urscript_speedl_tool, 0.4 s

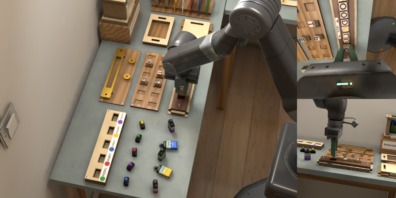R 89 1377 1010, 0 100 0, 97 0 -23, 17. Camera 1432, -1 82 58, 100 2 0

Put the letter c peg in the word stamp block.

speedl(in_tool([0.004, 0.004, 0.010, 0.00, 0.00, 0.00]), a=5)
rq_move(255)
